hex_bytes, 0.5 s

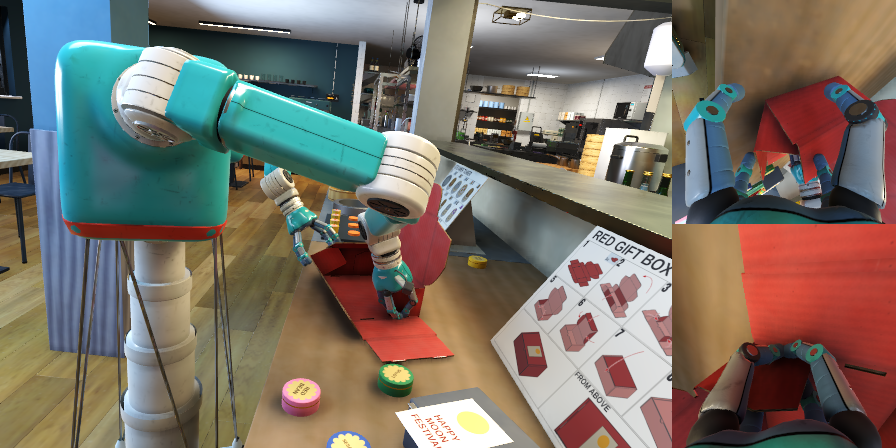R 181 405 821, 35 93 10, -83 26 50, 1, tips 0 -7 121, 7 0 121, 0 7 122, -7 0 122. L -7 356 1031, 61 76 -25, 45 -7 89, 108, tips 0 61 123, 60 0 123, 0 -60 123, -63 0 122. Base. Camera 1180, 3 26 97, 100 -10 0

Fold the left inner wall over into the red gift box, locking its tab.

800800800800800800FFF80080080080080080080080080080080080070181089784D7D17E62FE8007BC8017A48007FF8007EB8058478007F7800800800
